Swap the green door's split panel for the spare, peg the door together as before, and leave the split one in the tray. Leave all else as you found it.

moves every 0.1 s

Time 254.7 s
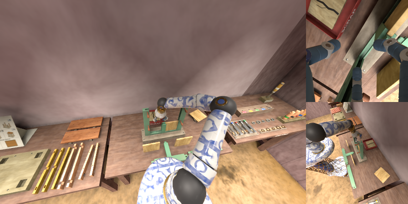C543 R514674384496596529515529406061t500462646i533519647m467519647e577579324 E490543

R509493448501500501500e515476469
R509497448502500501500e513478470
R509500450502500501500e511481472
R507501457e508486477
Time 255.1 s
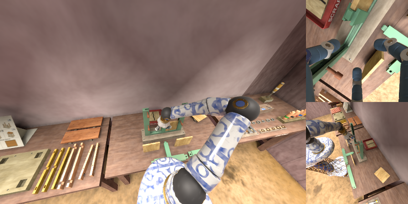C543 R518672363495594532515533407062t500461646i534520647m467520647e583569311 E490543

R505500468500500500500e506491483
R503500483500500500500e503495491
R501500494
hold
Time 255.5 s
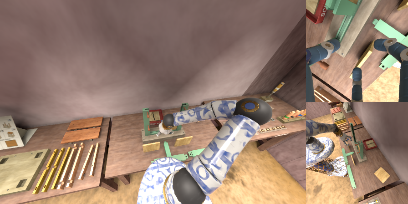C543 R520673354494594533515534407062t500461646i534520647m467520647e584566307 E490543

hold
hold
B500497500
B499493500
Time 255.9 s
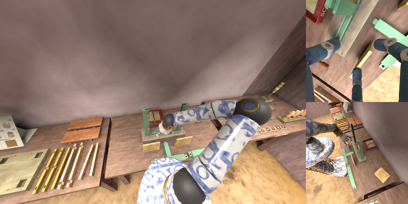C543 R520673354494594533515533407062t500461646i534520647m467520647e584566307 E490543

B499488500
B498483500
B498478500
B497473500
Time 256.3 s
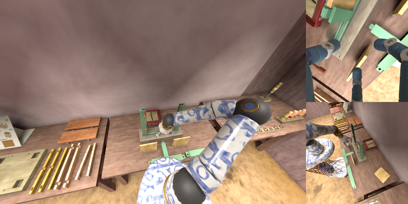C543 R520673354494594533515533407062t500461646i534520647m467520647e584566307 E490543

B497468500
B496465500
B496461500
B495458500
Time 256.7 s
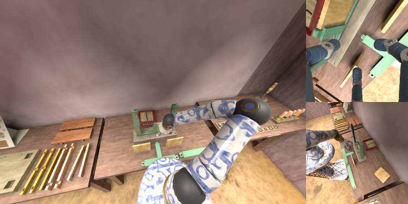C543 R520673354494594533515533407062t500461646i534520647m467520647e584566307 E490543

B495454500
B495451500
B495449500
B494447500
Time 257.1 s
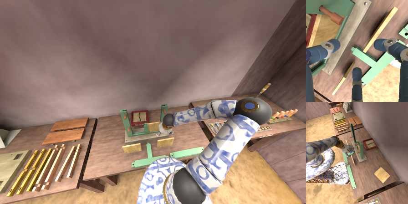C543 R520673354494594533515533407062t500461646i534520647m467520647e584566307 E490543

B494446500
B494444500
B495444500
B495444500
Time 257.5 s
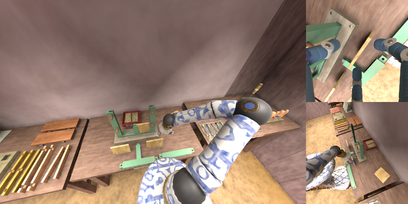C543 R519673354494594533515533407062t500461646i534520647m467520647e584566307 E490543

B494445500
B494446500
B494447500
B495450500
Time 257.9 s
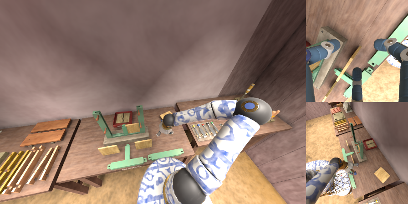C543 R520673354494594533515533407062t500461646i534520647m467520647e584566307 E490543

B495452500
B495454500
B496457500
B496461500
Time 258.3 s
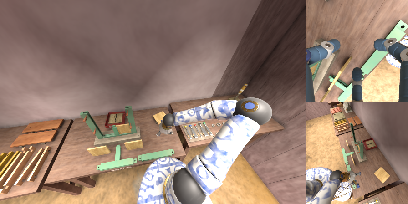C543 R519673354494594533515533407062t500461646i534520647m467520647e584566307 E490543

B496465500
B497469500
B497473500
B498478500
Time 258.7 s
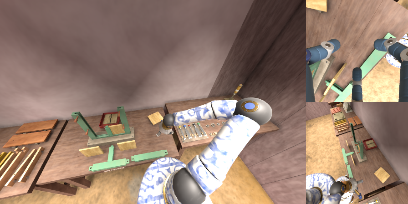C543 R519673354494594533515533407062t500461646i534520647m467520647e584566307 E490543

B498484500
B499489500
B499493500
hold
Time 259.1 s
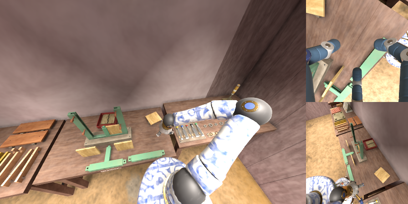C543 R520673354494594533515533407062t500461646i534520647m467520647e584566307 E490543

hold
hold
R495509506505500498500
R491519512510500496500
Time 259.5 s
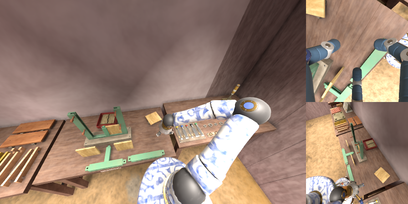C543 R519674355495593535515535408062t500461646i534520647m467520647e583567309 E490543

R485526518514499495500
R483528520517499494500e482541548
R482530521519499494500e478550550
R482531521519499495500e473552546
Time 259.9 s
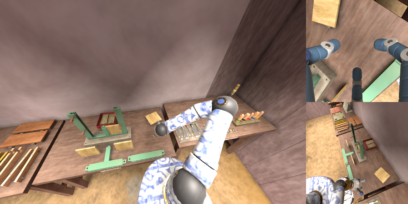C543 R513685364502583555520554418062t500461646i534520647m467520647e575582328 E490543

R483531522519498495500e470553540
R485531524519497497500
R491531527518494500500
R497529528516492503500
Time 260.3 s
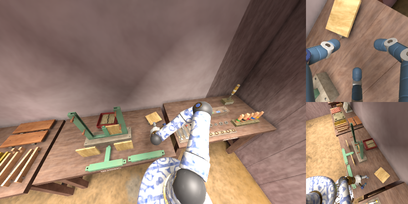C543 R507699375502566575526572436062t500461646i534520647m467520647e566603340 E490543

R505524527513489506500
R510519527509487509500
R515514525506486511500
R517511523504485512500
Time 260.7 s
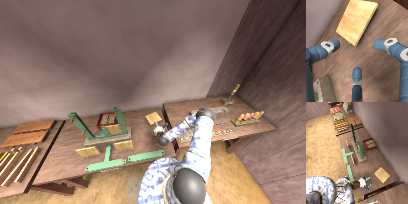C543 R510707387482554582526583451062t500461646i534520647m467520647e575612337 E490543

R518510523504485512500
R517511524503486510500
R511518527502489508500
R505524531501493505500
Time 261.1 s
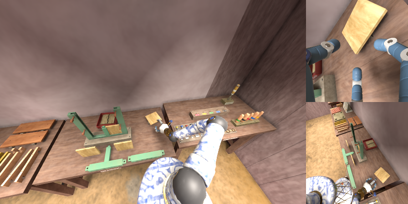C543 R515712398459546579523589460062t500461646i534520647m466520647e588620329 E490543

R500525529e494529503
R498521523e490521506
R498512513e493513504
Re498505501
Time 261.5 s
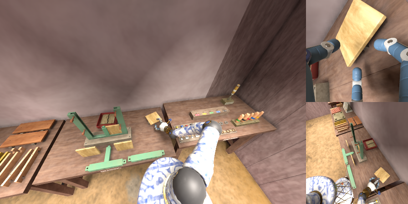C543 R515720407456545578522589461062t500461646i534520647m467520647e585629329 E490543

hold
hold
R496509506501499501500t500502501i498499500m501499500
R491517511502499502500t500504499i493496498m507496498
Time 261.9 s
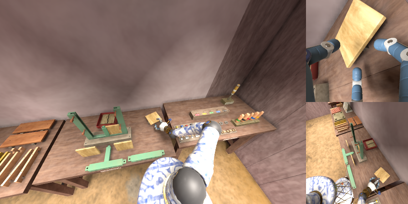C543 R514721408456544578522590461062t500461646i534520647m467520647e585631330 E490543

R490520513t500501500i498499500m501499500
R490517512502500501500
R492511511t500499501
R493505511e489506506
